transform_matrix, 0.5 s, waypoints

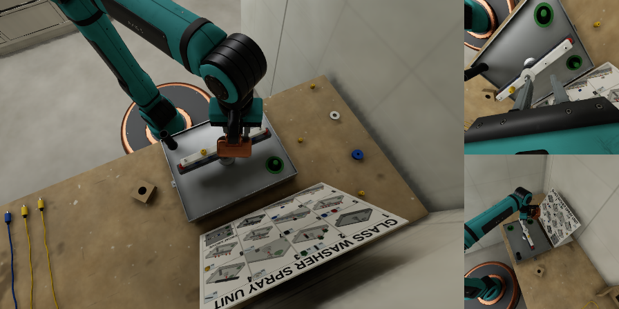R 479 280 207, 0 -1 -100, 33 94 -1, 36. Camera 725 220 712, -36 6 -93, 29 95 -6
matrix: -0.943 0.332 0.001 0.479 0.332 0.943 -0.012 0.280 -0.005 -0.011 -1.000 0.207; gripper: 0.036

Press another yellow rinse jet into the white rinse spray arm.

matrix: -0.997 0.072 0.000 0.479 0.072 0.997 -0.001 0.412 0.000 -0.001 -1.000 0.173
